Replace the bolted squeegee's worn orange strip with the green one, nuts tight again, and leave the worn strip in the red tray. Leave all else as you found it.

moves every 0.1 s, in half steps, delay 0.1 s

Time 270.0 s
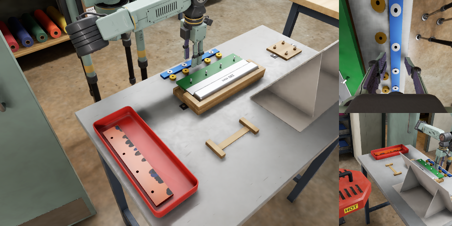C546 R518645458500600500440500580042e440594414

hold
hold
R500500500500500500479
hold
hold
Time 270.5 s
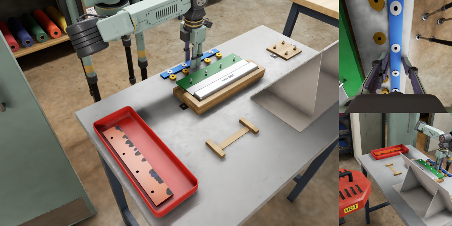C546 R518646458500600500440500580036e440595414

hold
hold
hold
hold
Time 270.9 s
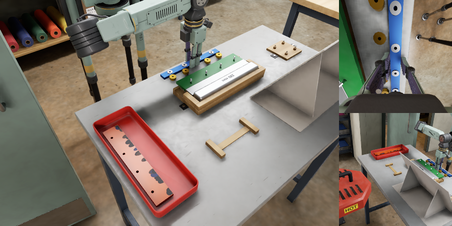C546 R518646458500600500440500580025e440595414

hold
R500498500
R500488500
R500476500
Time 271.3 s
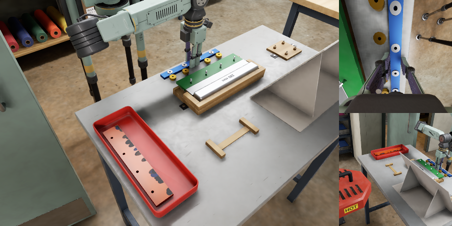C546 R519646458500600500440500580025e440595414

R500460500
R500448500
R503444495
R509446491
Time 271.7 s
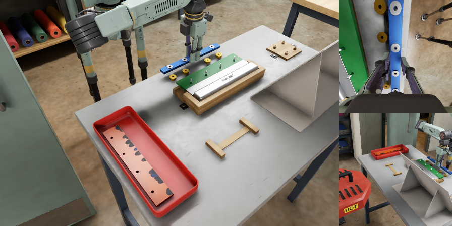C546 R518638458500600500440500580025e440592415

R519458477
R527474464
R534488457
R536496454
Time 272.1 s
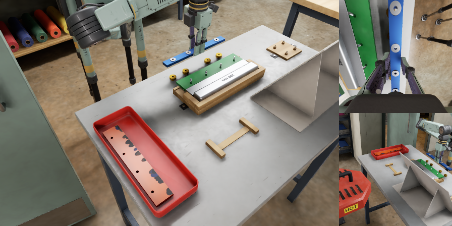C546 R522629453500600500440500580025e442590416

R536498454
R534500457
R527500466
R521498475
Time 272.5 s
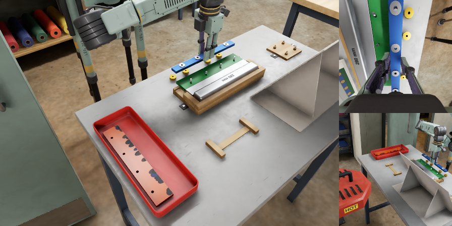C546 R530629443500600500440499580025e447591416

R510498486
hold
hold
hold
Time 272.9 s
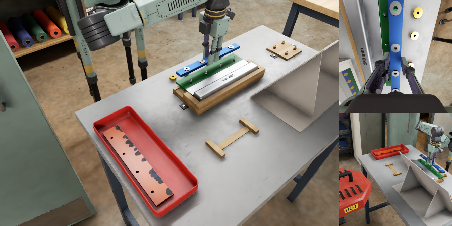C546 R533629440500600500440500580025e449591416

hold
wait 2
R508504489500498500500
R517508477500496500500
R521508475500494500500
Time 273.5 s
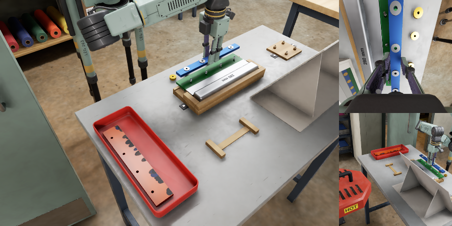C546 R533629439500600500439500579025e449592416

R517506479
R510508488
R503508495500498500500
R500506500
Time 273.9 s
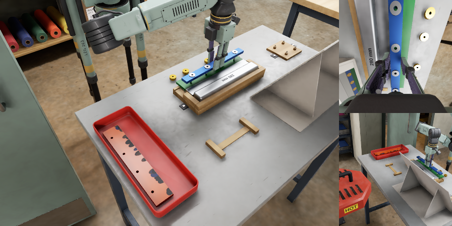C546 R537632435500600500437500578025e452593415

R498506500
R498506500
R500506500
R500508500
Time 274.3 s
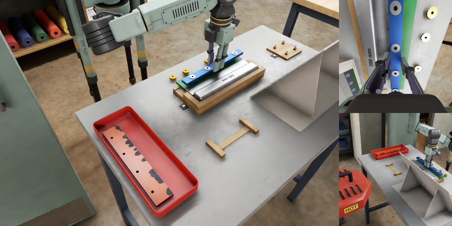C546 R537633435500600500436500577025e451594415

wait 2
R500500500
R500492500500502500500
R498492500500506500500
R498494502500508500500
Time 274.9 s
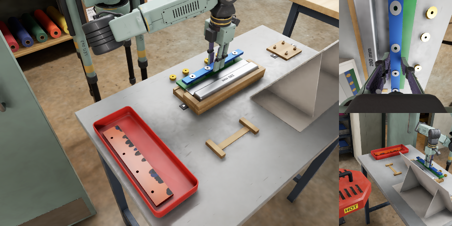C546 R537632435500600500437500578025e452594415

R498502500
R500506500500502500500
R500508500
R500508500
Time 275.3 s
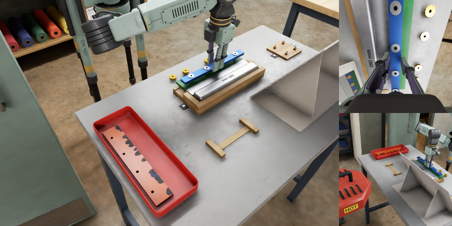C546 R536633435500600500440500580025e451594415

hold
hold
hold
R500504500
R500508500
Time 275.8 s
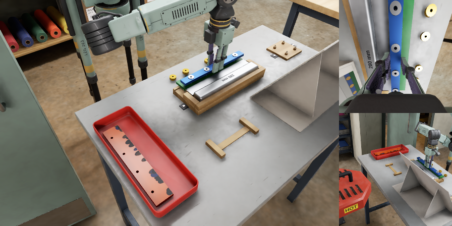C546 R536634435500600500440500580025e451594415

R500510500
R500512500
R500512500
R500510500
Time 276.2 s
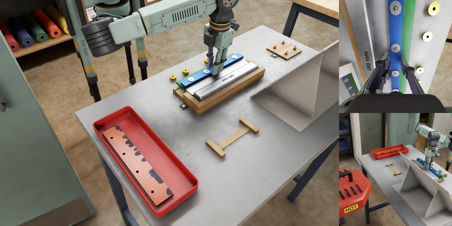C546 R537637435500600500440500580025e451595414

hold
hold
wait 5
R500502500500500500510
hold
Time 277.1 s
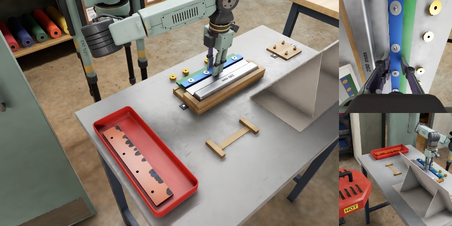C546 R537638435500600500440500580025e451596414

hold
hold
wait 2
R500490500
R500470500
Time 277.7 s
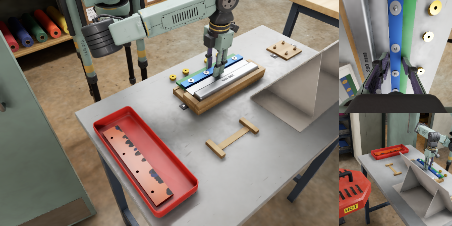C546 R536638435500600500440500580035e451596414

R498458516500494500500
R497460545500482500500
R496474569500470500500
R495488586500462500500
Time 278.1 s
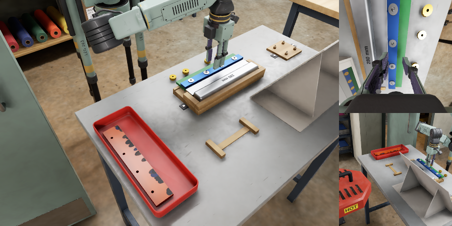C546 R536630439500600500435500576035e452593415

R495504586500460500500
R494518580500458500500
R496528555500464500500
R499532522502476502500
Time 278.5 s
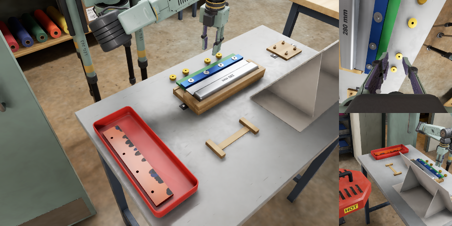C546 R535631457500600499415501553035e458592416

R499526506502486502500
R500512500
hold
hold
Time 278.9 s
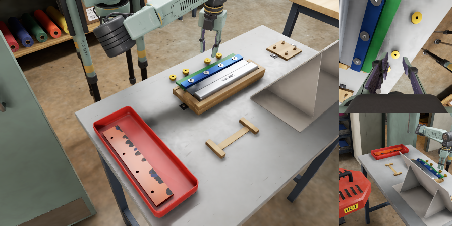C546 R535636460500600500410500543035e459596415

hold
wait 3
R500514498
R497530496
R497536496
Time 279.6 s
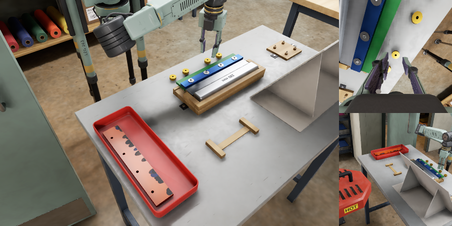C546 R535637460500600500410500543035e459596415

R498534498
R500528500
R500522500
R500512500
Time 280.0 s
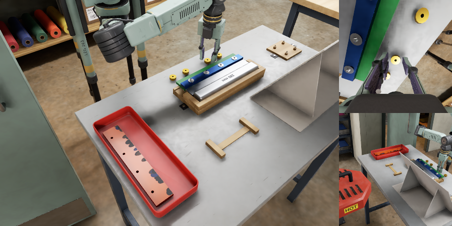C546 R534644460500600500410500543035e459600414

hold
R500500500
hold
R500500500500500500479
hold
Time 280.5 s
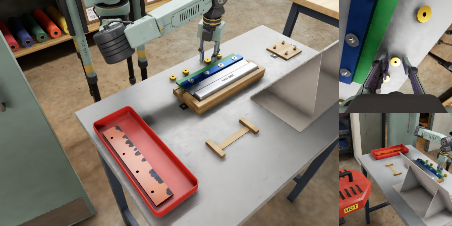C546 R534646460500600500410500543035e459600413

hold
hold
hold
hold
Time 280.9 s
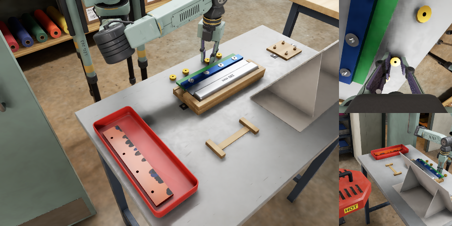C546 R534645460500600500410500543024e459600413

hold
hold
R500496500
R500478500500494500500
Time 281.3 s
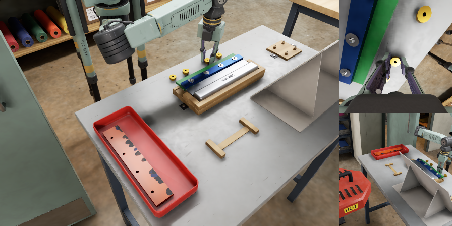C546 R534645460500600500410500543024e459600413

R500458500500484500500
R500448500500452500500
R502446498500418500500e513496504
R503450493500400500500e513494506
